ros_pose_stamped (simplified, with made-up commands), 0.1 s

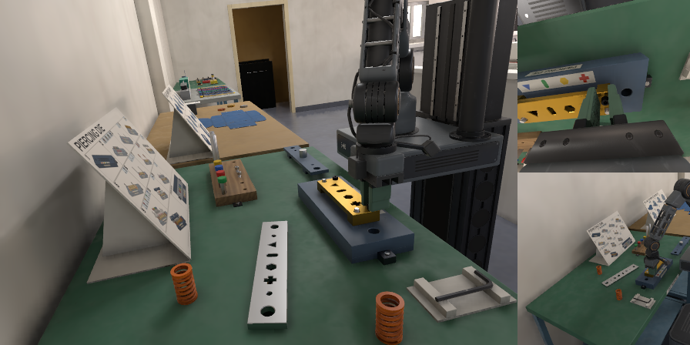R 291 336 75, 0 0 -100, -3 100 0, 17. Base. Camera 592 870 371, -14 -93 -34, -98 19 -11
pose: {position: {x: 0.2909, y: 0.3361, z: 0.0747}, orientation: {x: -0.013, y: 1.000, z: 0.001, w: 0.001}}
gripper: {position: 0.0166}
base: {forward: 0.0000, left: 0.0000, turn_left: 0.000}

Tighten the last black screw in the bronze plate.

pose: {position: {x: 0.2921, y: 0.3323, z: 0.0747}, orientation: {x: -0.241, y: 0.971, z: -0.001, w: -0.001}}
